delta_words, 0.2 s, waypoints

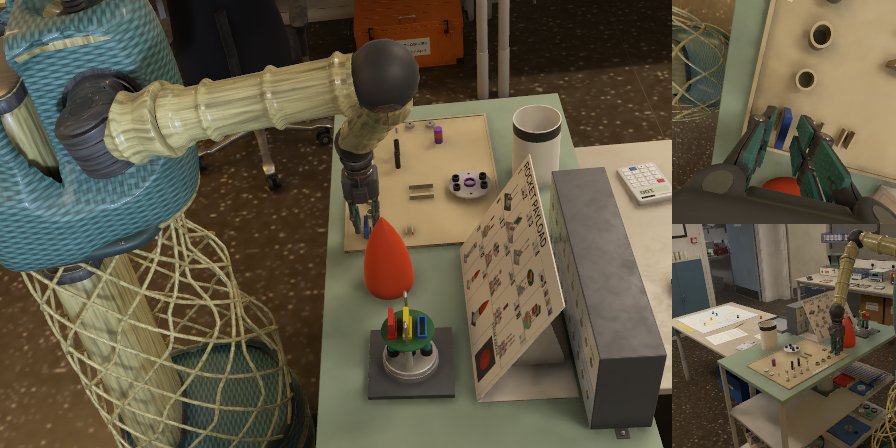R -101 1299 1441, 0 100 0, 100 0 -2, 28. Base. Camera 1349, -9 67 74, 99 13 0

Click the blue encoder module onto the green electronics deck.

R close 28 B500500500
